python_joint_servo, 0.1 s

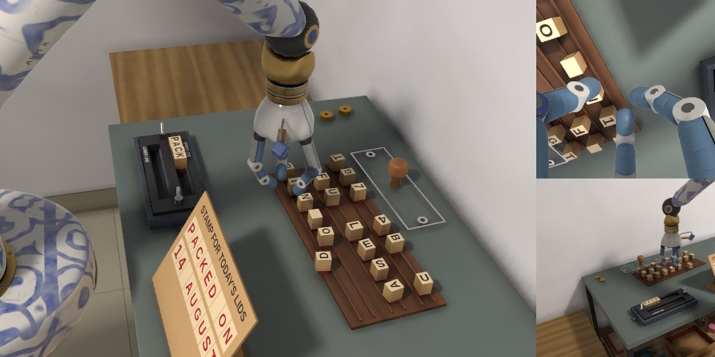R joints 7 39 31 99 -24 49 -95, 521 133 889, -1 2 -100, -63 78 2, 25, tips 0 -34 147, 12 6 147, -12 7 146. Torso joints 526. Base. Camera 270 -631 1499, 23 76 -61, 96 -27 3
arm.servo_j([0.122, 0.684, 0.536, 1.724, -0.414, 0.859, -1.658])
arm.gripper.move(0.025)
arm.move_thumb(0.000, -0.034, 0.147)
arm.move_index(0.012, 0.006, 0.147)
arm.move_middle(-0.012, 0.007, 0.146)
torso.move(0.526)
base.move(0.000, 0.000, 0.000)

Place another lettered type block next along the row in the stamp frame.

arm.servo_j([0.144, 0.725, 0.476, 1.623, -0.384, 0.897, -1.577])
